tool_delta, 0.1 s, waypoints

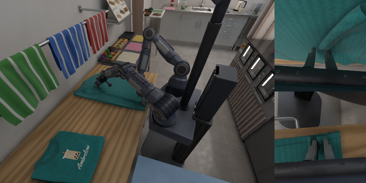R 56 804 702, 14 89 -44, -25 -40 -88, 16. L -379 804 928, -53 79 31, -52 0 -86, 22. Base. Camera 1650, 0 69 72, 100 0 0

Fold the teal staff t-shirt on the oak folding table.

R502481492521500506500 L498478500500500499500 B500500500
